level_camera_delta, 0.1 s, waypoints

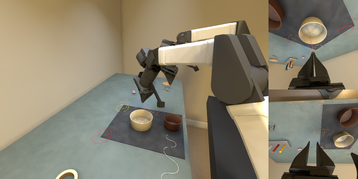R 222 274 688, -25 96 11, -42 -1 -91, 23. L 46 310 529, -25 84 47, -89 0 -46, 1. Camera 1260, 0 42 91, 100 -1 0

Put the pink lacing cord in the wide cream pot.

R500500500500500500500 L498613501477500487499
